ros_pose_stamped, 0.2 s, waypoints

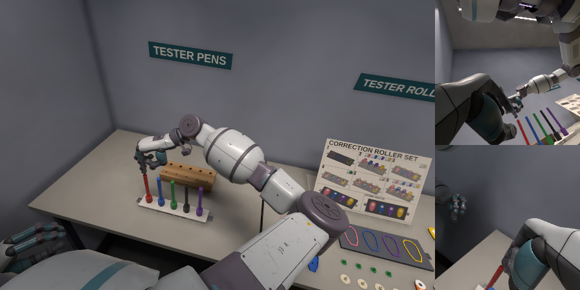R 578 43 1036, -16 27 -95, -15 94 29, 0, tips 30 55 100, 26 60 154, 8 54 93. L 293 177 966, 78 -57 -26, -21 15 -97, 30, tips 22 -33 154, 30 -83 155, 6 -84 154. Base. Camera 74 -304 1598, 79 13 -60, 23 -97 8
right_pose: {position: {x: 0.5778, y: 0.0427, z: 1.0359}, orientation: {x: 0.087, y: -0.984, z: -0.142, w: 0.067}}
right_gripper: {position: 0.0000}
right_thumb: {thumb_x: 0.0299, thumb_y: 0.0549, thumb_z: 0.0996}
right_index: {index_x: 0.0260, index_y: 0.0596, index_z: 0.1536}
right_middle: {middle_x: 0.0082, middle_y: 0.0543, middle_z: 0.0928}
left_pose: {position: {x: 0.2925, y: 0.1771, z: 0.9663}, orientation: {x: -0.360, y: 0.708, z: -0.543, w: 0.273}}
left_gripper: {position: 0.0296}
left_thumb: {thumb_x: 0.0216, thumb_y: -0.0332, thumb_z: 0.1537}
left_index: {index_x: 0.0296, index_y: -0.0829, index_z: 0.1545}
left_middle: {middle_x: 0.0060, middle_y: -0.0835, middle_z: 0.1544}
base: {forward: 0.0000, left: 0.0000, turn_left: 0.000}

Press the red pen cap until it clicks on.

right_pose: {position: {x: 0.5778, y: 0.0428, z: 1.0269}, orientation: {x: 0.087, y: -0.984, z: -0.142, w: 0.067}}
right_thumb: {thumb_x: 0.0299, thumb_y: 0.0552, thumb_z: 0.0997}
right_index: {index_x: 0.0261, index_y: 0.0597, index_z: 0.1540}
right_middle: {middle_x: 0.0089, middle_y: 0.0538, middle_z: 0.0934}
left_pose: {position: {x: 0.2926, y: 0.1770, z: 0.9661}, orientation: {x: -0.360, y: 0.708, z: -0.543, w: 0.273}}
left_gripper: {position: 0.0298}
left_thumb: {thumb_x: 0.0218, thumb_y: -0.0332, thumb_z: 0.1537}
left_index: {index_x: 0.0296, index_y: -0.0832, index_z: 0.1542}
left_middle: {middle_x: 0.0056, middle_y: -0.0835, middle_z: 0.1544}
base: {forward: 0.0000, left: -0.0002, turn_left: 0.000}
